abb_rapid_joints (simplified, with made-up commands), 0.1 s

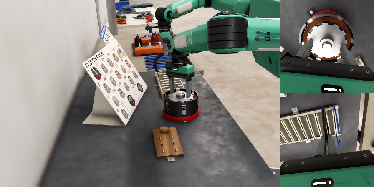R joints 115 70 -118 113 -83 83 -139, 506 -398 1006, -1 1 -100, -1 -100 -1, 6. L joints 101 26 -108 110 -85 75 -54, 507 60 959, -1 1 -100, 70 -71 -1, 71. Torso joints 642. Camera 699 1196 1450, -2 -92 -39, -100 5 -7
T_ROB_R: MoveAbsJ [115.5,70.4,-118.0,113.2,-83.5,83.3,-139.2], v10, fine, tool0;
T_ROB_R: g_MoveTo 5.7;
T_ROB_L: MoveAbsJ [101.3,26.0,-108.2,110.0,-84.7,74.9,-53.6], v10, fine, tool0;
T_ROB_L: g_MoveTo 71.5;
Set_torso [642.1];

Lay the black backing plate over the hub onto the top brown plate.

T_ROB_R: MoveAbsJ [117.7,70.5,-116.3,113.2,-81.5,86.4,-139.2], v150, fine, tool0;
T_ROB_R: g_MoveTo 0.4;
T_ROB_L: MoveAbsJ [104.0,27.2,-106.4,110.7,-81.3,75.2,-54.0], v200, fine, tool0;
Set_torso [642.9];
